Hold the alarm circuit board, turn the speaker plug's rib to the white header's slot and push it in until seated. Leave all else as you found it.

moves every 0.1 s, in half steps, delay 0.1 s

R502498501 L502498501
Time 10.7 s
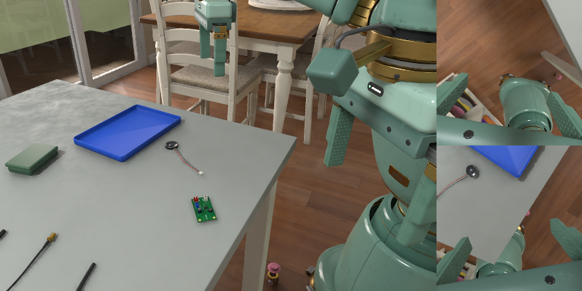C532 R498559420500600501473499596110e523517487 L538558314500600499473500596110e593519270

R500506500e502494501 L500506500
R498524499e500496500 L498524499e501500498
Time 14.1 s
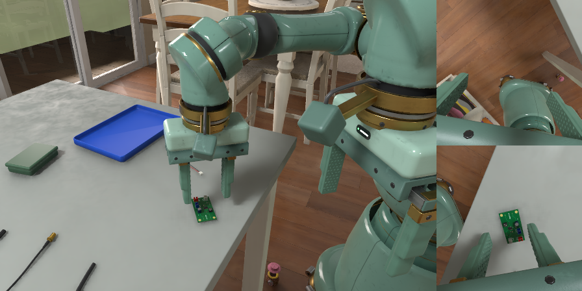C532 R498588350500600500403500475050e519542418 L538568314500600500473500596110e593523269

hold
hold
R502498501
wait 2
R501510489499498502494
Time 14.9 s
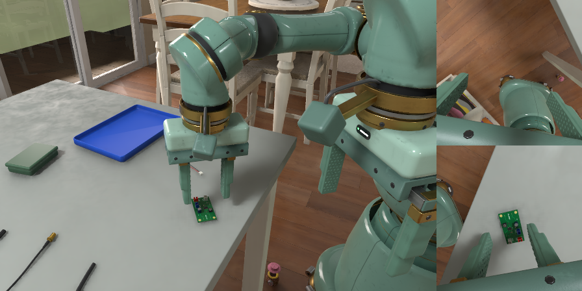C532 R498590348500600500404500474044e520543416 L538568314500600500473500596110e593523269

R502524488
R502518496499500502500
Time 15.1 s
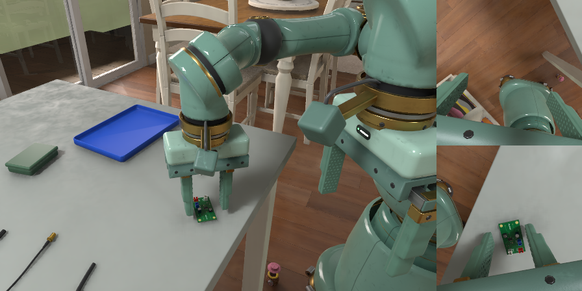C532 R498593346501600501404501473044e521545414 L538568314500600500473500596110e593523269

R501514498
hold
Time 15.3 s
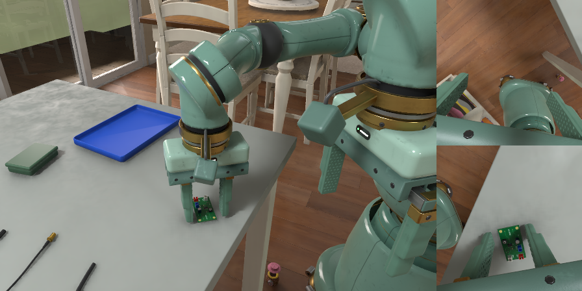C532 R498595346500600500404500473044e521546414 L538568314500600500473500596110e593523269

hold
R502500501
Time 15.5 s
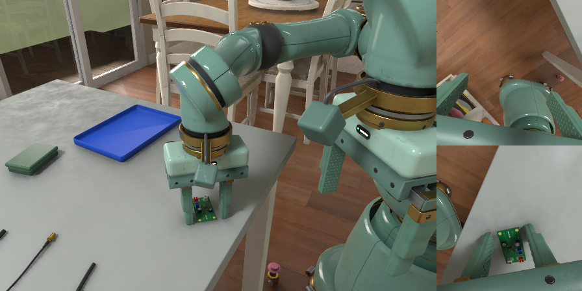C532 R498595346500600500404500473044e521546414 L538568314500600500473500596110e593523269

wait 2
R502500501500500500460
R502500501500500500460
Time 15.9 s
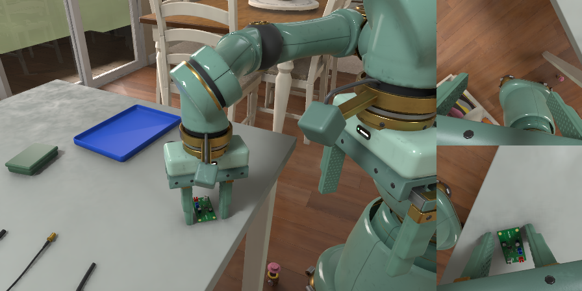C532 R498595346500600500404500473041e521546414 L539568314500600500473500596110e593523269

R500500500500500500471
hold
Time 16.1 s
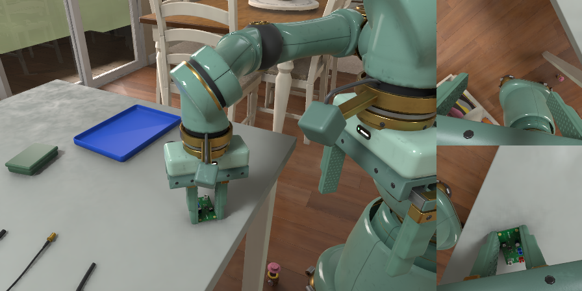C532 R498595346500600500404500473029e521546414 L539568314500600500473500596110e593523269

R499496502
R496484507
R490470515499504497500 L498500504500502500460
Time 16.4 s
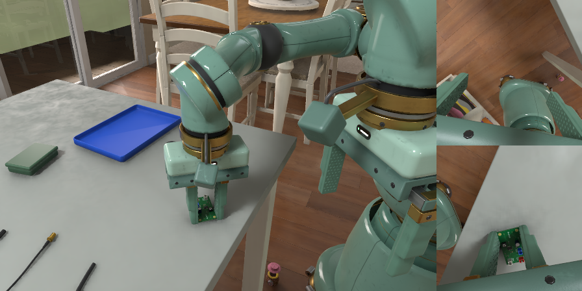C532 R497595346500600500404500473029e521546415 L538568314500600500473500596110e593523269

R479468527498512487500 L487500520500510500460
R470472536495520479500 L472504540500520500460
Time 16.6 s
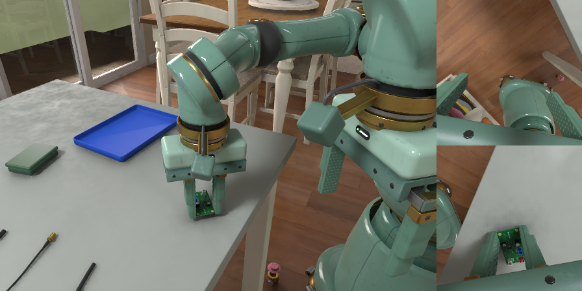C532 R496591348502600500403502475029e520544416 L538568314500600500475500597087e591522270

R466478539492526476500 L457508561500532500460
R470484536491526475500 L449510575500540500460
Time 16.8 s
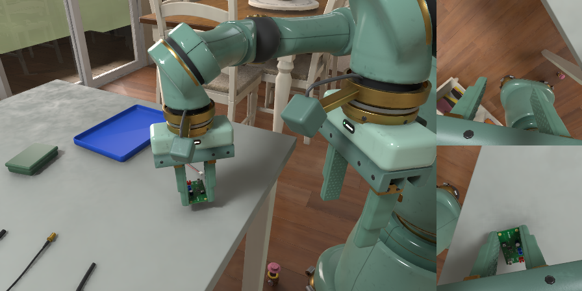C532 R492589352510599497402510483029e518543419 L534569319500600500484500599047e585522273

R472488537490526477500 L446510582502544501485
R472492535490528477500 L443512583501544503500
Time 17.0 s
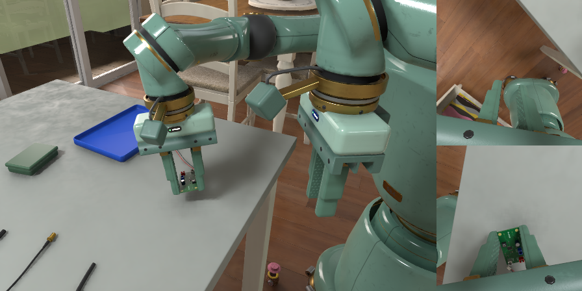C532 R489587355519598492402519493029e517543422 L528570328500600499499501600018e576522279

R473494533488526476500 L444514581501544503500
R473494533487526477500 L444514581502544501500
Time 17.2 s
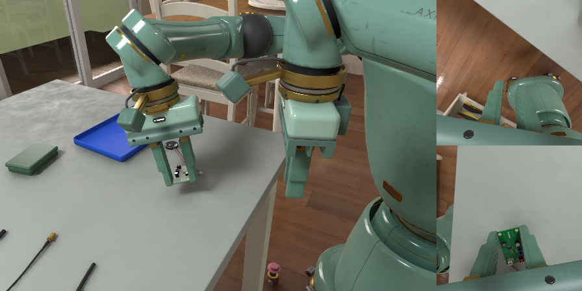C532 R487587358525596487403525500029e516544423 L523571334500600500511500599018e571523282

R473496533486526479500 L444514581502544501500
R473498533484526478500 L442516580501544503500
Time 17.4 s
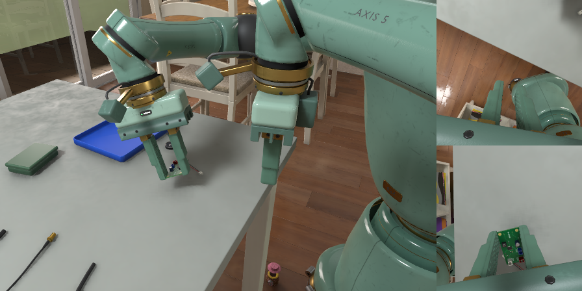C532 R483586363532592478407535510029e514545428 L516573345501600500531500595018e560525293

R473500533483528480500 L441518582501544503500
R472500533482528482500e486532549 L444520581501544503500
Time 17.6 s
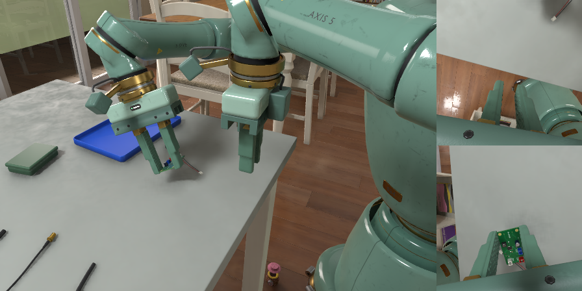C532 R481586365536589472410541515029e513546430 L511574351500600500543500590018e556527297

R472502533481526481500 L444522581501544503500
R473508533480526483500 L445526579502544501500
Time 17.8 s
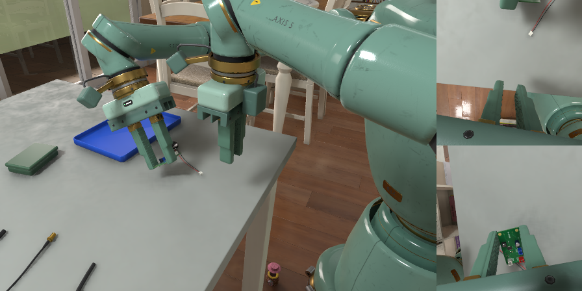C532 R477586369539584462415549521029e512549436 L504576360500600500557500582018e550530306

R478510529484522487500 L447530576502540501500
R483512525487516491500 L452534570501536503500
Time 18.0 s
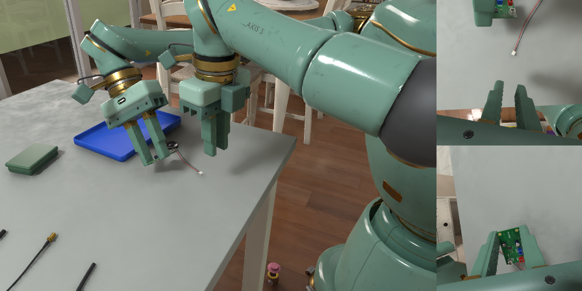C532 R474588373540577450422557526029e510555444 L497580370501600500572499569018e544536321

R488512514 L465536549500528504500
R495512506498502499500 L479534527501518503500
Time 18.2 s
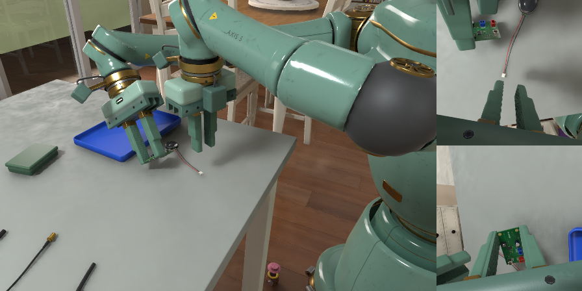C532 R472589375540574446425560527029e510556445 L493583376501600500579499562018e542538326

R500506500 L489520512
L498506504499502502500
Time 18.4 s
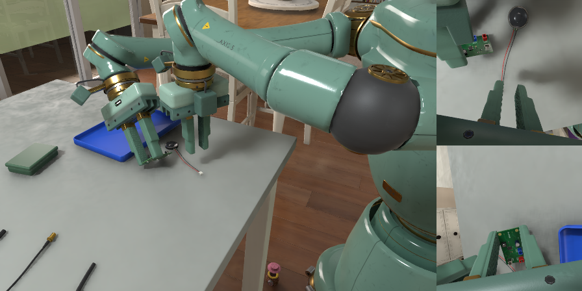C532 R471590376540573445426561527029e510557446 L490587379501600500583499556018e542541330

hold
hold
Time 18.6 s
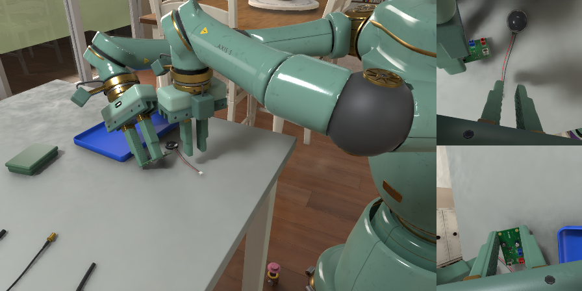C532 R471591376540573445426561527029e510557446 L490588380501600500584500555018e541542331

hold
hold
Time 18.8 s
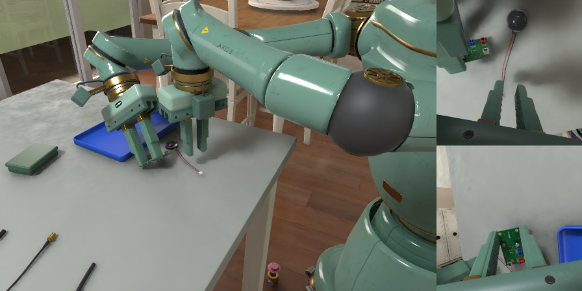C532 R471591376540573445426561527029e510557446 L490588380500600500584500555018e541542331

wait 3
L506508485500496500500
L510518469500492500500
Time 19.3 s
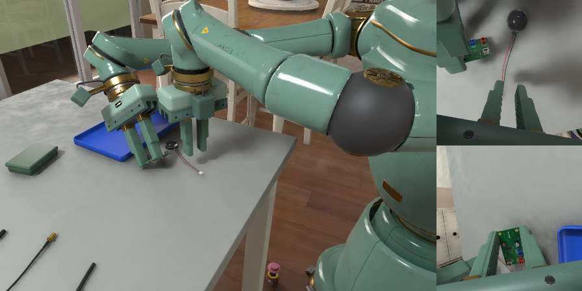C532 R471590376540573445426561527029e510557446 L490588380500600500584500555018e542542330

L507524470
L504524480500496500500
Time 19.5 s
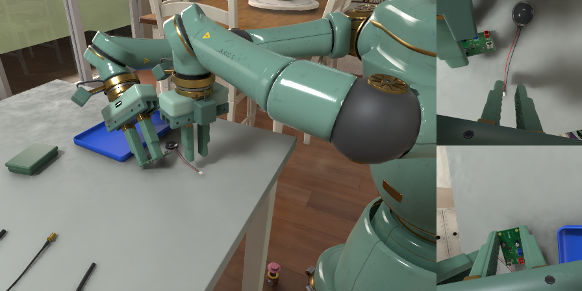C532 R471590376540573445425561527029e510557446 L491590376500600500582500558018e542544326

L503520490
R502498501 L504514497
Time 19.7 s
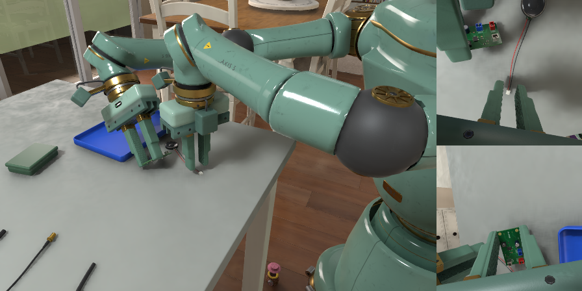C532 R471591376540573445426561527029e510557446 L491593374500600500581500558018e542545325

L503506499
hold
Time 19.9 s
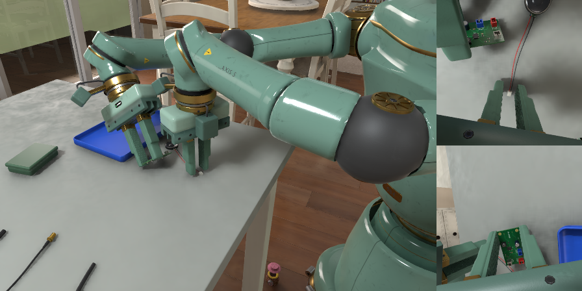C532 R471590376540573445425561527029e510557446 L491594374500600500581500559018e542546324

hold
L501506503e499514502
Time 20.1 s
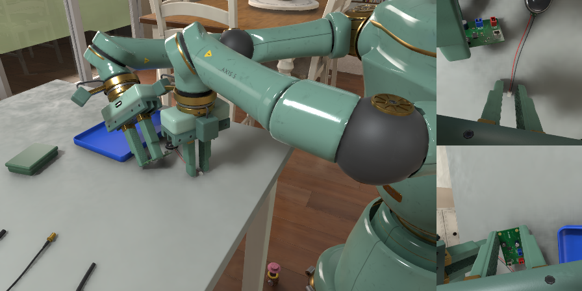C532 R471590376540573445426561527029e510557446 L491595374500600500581500559018e542546324

L502512505
L501510503
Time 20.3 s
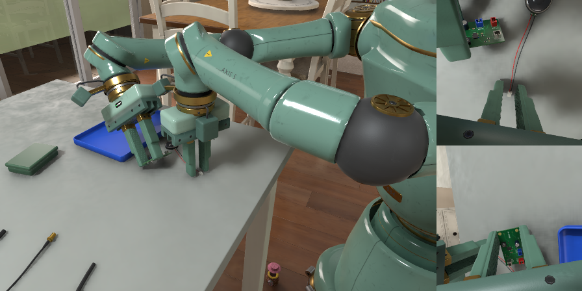C532 R471591376540573445426561527029e510557446 L491595374500600500581500559018e542548324

hold
hold
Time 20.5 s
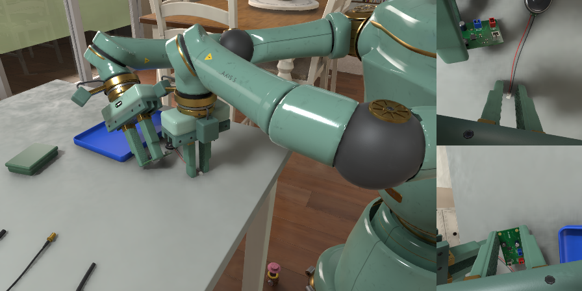C532 R471590376540573445425561527029e510557446 L491595374500600499581501559018e542548324

hold
L503504504500500500495
L503500504500500500482
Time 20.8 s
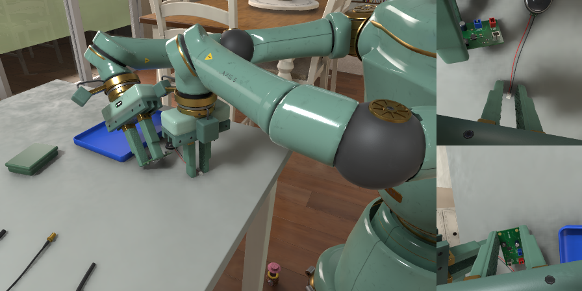C532 R471590376540573445425561527029e510557446 L491595374500600499581501559018e542547324

hold
hold
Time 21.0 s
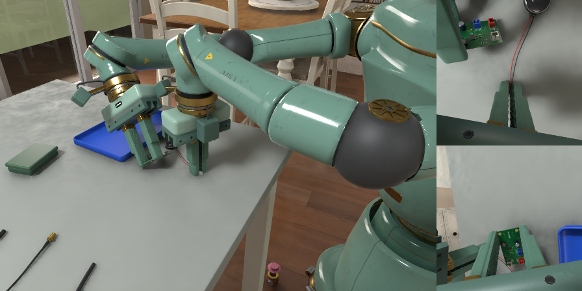C532 R471591376540573445426561527029e510557446 L491595374500600499581501559005e542547324

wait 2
L501492503
L498484504502500501500
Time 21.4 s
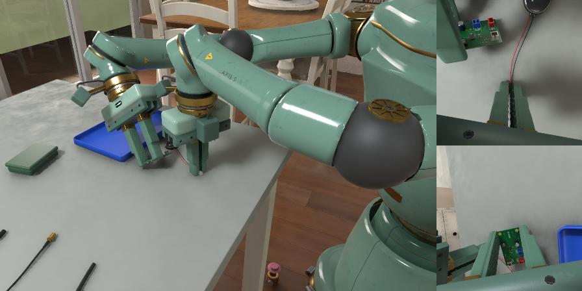C532 R471590376540573445425561527029e510557446 L491595374500600499581501559005e542547324

L492476507506498505500
L485470512510496512500
